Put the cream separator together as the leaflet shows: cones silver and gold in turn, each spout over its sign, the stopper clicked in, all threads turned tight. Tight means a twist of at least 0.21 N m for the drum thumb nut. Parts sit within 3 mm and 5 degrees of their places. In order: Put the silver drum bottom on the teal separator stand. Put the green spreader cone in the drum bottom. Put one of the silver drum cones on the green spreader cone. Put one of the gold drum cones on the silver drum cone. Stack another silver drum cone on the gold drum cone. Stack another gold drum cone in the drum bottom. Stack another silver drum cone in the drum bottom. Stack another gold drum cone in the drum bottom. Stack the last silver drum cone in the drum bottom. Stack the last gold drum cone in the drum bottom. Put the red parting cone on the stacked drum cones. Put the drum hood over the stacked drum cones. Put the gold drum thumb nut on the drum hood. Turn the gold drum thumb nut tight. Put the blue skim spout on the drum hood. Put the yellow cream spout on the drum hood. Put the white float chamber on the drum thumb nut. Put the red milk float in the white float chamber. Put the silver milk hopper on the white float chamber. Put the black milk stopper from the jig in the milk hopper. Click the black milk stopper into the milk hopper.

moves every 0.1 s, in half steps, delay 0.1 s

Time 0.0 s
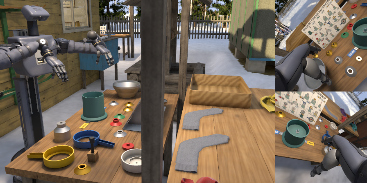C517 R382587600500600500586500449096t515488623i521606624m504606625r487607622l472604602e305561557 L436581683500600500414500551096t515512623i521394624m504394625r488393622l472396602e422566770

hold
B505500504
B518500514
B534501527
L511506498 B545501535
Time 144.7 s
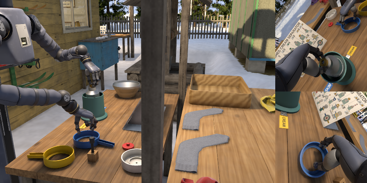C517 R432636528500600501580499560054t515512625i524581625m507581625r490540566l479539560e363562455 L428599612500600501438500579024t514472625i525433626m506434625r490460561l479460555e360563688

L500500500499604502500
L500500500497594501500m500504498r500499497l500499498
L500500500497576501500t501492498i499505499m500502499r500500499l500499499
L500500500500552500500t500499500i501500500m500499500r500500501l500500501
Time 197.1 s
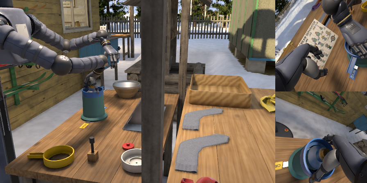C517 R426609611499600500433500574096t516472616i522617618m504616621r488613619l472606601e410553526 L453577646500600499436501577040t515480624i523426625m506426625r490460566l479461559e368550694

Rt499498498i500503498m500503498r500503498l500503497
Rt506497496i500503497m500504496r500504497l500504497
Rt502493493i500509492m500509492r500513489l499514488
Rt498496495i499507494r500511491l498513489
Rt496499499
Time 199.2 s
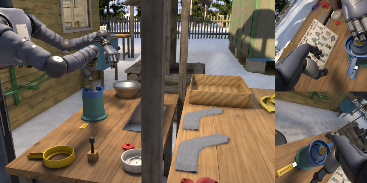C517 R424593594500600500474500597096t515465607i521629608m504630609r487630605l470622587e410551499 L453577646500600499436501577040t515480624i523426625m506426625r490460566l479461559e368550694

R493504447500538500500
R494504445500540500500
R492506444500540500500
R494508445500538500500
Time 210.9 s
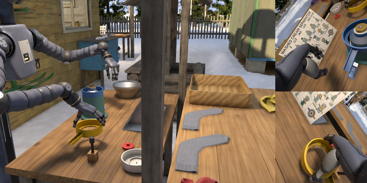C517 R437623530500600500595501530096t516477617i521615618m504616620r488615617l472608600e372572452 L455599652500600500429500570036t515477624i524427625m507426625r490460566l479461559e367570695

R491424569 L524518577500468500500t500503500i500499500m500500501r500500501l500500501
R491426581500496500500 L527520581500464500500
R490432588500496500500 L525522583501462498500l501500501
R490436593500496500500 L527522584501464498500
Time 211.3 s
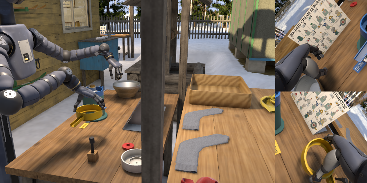C517 R435610545500600500595500533096t515477617i521615618m504616620r488615617l472608600e384576462 L460603668500600500414500552038t515479624i523426625m507426626r490460567l478461560e364569697

R489440594500496500500e576510584 L528522583500464500500
R489444597500496500500e574502590 L528522580500464500500r500500499
R491448598500496500500 L527524581503464499500
R487450600500496500500 L527524581503464499500
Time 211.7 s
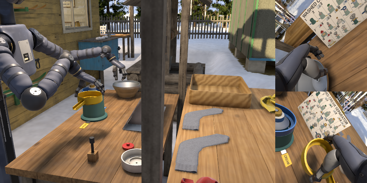C517 R433597566500600500594500535096t515477617i521615618m504616620r488615617l472608600e400577482 L466608686500600500404500527039t515480624i523426625m507426626r490460566l479461560e365569697

R487452600500496500500t497515505 L527524581501464498500
R487456603500496500500 L527526581501464498500
R488462606500494500500e550460597 L526530579502464501500
R488468606e554430588 L526532576502464501500
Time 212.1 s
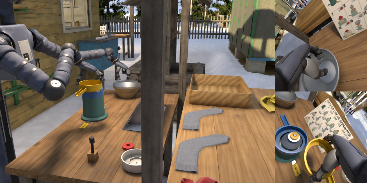C517 R430588589500600500592501539096t515476617i521615619m504616620r488615617l472608600e411573505 L471614703499600500400499500039t515480624i523426625m507426626r490460566l479461560e369570694

R489476604501496498500e548416582 L525536570501464498500
R488492599e528442580 L519540557501470498500
R490508585502496501500t498515505i498488504e507478571 L513548538503478499500
R493524553e496504541 L508562517503488499500
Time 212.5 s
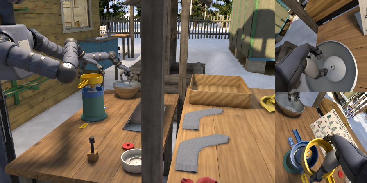C517 R428586610500600499591500541096t515476617i521615619m504616620r488615617l472608600e417561523 L476623716500600500403500478039t515480624i523426625m507426626r490460566l479461560e376571690

R497530525 L501572503
L499562497
R500504500 L499544497
R498500499 L500520500
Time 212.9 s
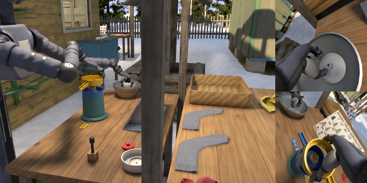C517 R427590613500600500591500541096t515476617i521615619m504616620r488615617l472608600e416562525 L476636717500600500403500476039t515480624i523426625m507426626r490460566l479461560e379574685

L498506499
Rt499515505
hold
R499504497
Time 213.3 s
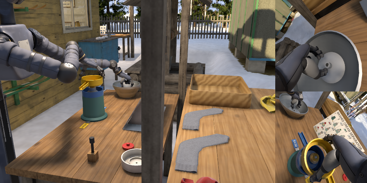C517 R427590613500600500591500541096t515476617i521615619m504616621r488615617l472608600e416562525 L476637716500600500403500476039t515480624i523426625m507426626r490460566l479461560e379574685

R500516500
R498528503
R498532503499500497500
R499526502
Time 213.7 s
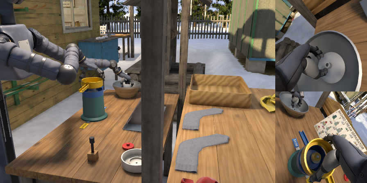C517 R427596614501600500591500541096t516476617i521615619m504616621r488615617l472608600e415565525 L476637717500600500403500476039t515480624i523426625m507426626r490460566l479461560e379574685

R500520500
R500514500
R500512500
R500512500
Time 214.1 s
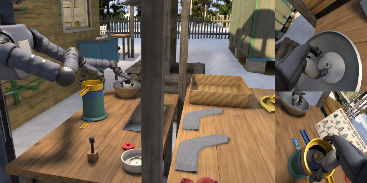C517 R427599614501600500591499541096t516476617i521615619m504616621r488615617l472608600e414567524 L476637717500600500403500476039t515480624i523426625m507426626r490460566l479461560e379574685

R500510500
R498506499t498511504i499492503m501492502r500498501
R498502499t500502501i500498501m500498501r500499500
Rt500499499i500501499m500501499r500501499l500501499
Rt500498498i500502498m500502498r500503498l500503498
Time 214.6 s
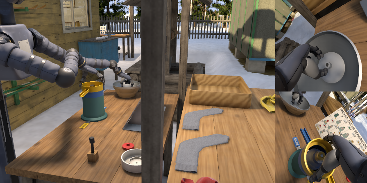C517 R427600614501600500591500541096t516476617i521616618m504617620r488615617l472608600e414568524 L476637717500600500403500476039t515480624i523426625m507426626r490460566l479461560e379574685

Rt500496497i500503497m500503497r500504497l500504497
Rt497495497i500505496m500506495r500507495l500505496
Rt499494495i500508494m500508493r500508494l499512489
Ri500506496m500506495
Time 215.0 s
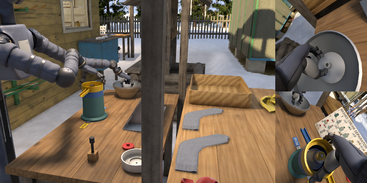C517 R427601614501600500591500541096t515471614i521620614m504622616r487621613l472611597e414568524 L476637717500600500403500476039t515480624i523426625m507426626r490460566l479461560e379574685

Rt501499498i500503498
hold
hold
Rm500499500
hold
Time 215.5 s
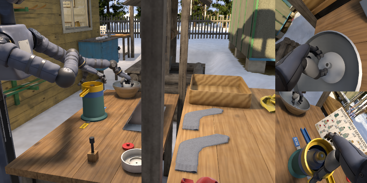C517 R427601614501600500591499541096t515468611i521625611m504625612r487626609l471622588e414568524 L476637716500600500403500476039t515480624i523426625m507426626r490460566l479461560e379574685

hold
R503478495t500496497i500504497m500504497r500504496l499503496
R507460486500502500500
R520464460500506500500t500497497
R533478435500508500500e508486442
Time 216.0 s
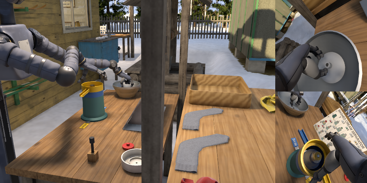C517 R429595610501600500592499540096t516465608i521628609m504629609r487629605l470622587e415565521 L476637717500600500403500476039t515480624i523426625m507426626r490460566l479461560e379574685

R544496414500510500500e504490420
R550508406500510500500 L501498498
R550518403499512502500
R548520405499512502500
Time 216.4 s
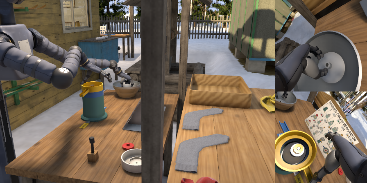C517 R439596591500600500595500532096t516465607i521629608m504629609r487630605l470623586e414565503 L476637716500600500403500476039t515480624i523426625m507426626r490460566l479461560e379574685

R548524405500512500500
R548526405500512500500e475498417
R548528405500510500500
R550528406500510500500
